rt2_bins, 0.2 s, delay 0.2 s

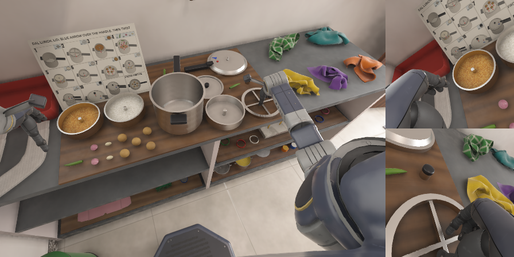R 584 -514 37, 1 -1 -100, 73 -69 1, 14, tips 15 26 124, 15 67 126, 6 44 74, -10 40 66, -22 39 60. L 519 307 232, 0 0 -100, -98 -20 0, 96, tips 15 12 123, 21 -106 124, 4 -106 125, -13 -107 122, -28 -104 102. Base. Head -17 56. Camera 102 -22 691, 54 -17 -83, -30 -95 0

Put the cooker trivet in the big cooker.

0 128 128 127 128 128 128 219 128 130 128 128 126 128 128 128 128 128 128 128 128 128 128 128 128 128 128 128 128 0 128 128 128 128 128 128 128 128 128 128 128 128 128 128 128 128 128 128 128 128
